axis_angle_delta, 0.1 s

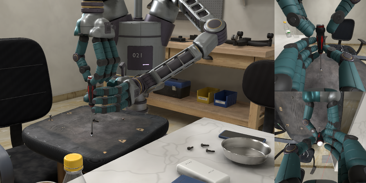R 825 -237 207, 1 0 -100, 65 76 1, 39, tips 0 -35 232, 37 31 234, 0 33 234, -37 31 234. L 827 -239 114, 74 -67 -1, -67 -74 0, 18, tips 0 25 232, 37 -27 234, 0 -21 235, -37 -15 235. Camera 2074 -178 461, -97 8 -25, 8 100 1

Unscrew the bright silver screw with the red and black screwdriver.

right position: 0.5 0.4 0.0; rotation: 0.02 0.02 -1.00 25.0; gripper: 3.6; thumb: 0.0 0.1 0.0; index: 0.0 0.1 0.0; middle: 0.0 -0.2 0.0; ring: 0.0 0.0 0.0
left position: 0.0 0.0 0.0; rotation: -0.36 0.13 0.92 0.1; gripper: 0.2; thumb: 0.0 -0.4 -0.1; index: 0.0 0.4 -0.1; middle: 0.0 0.5 -0.2; ring: 0.0 0.3 -0.1
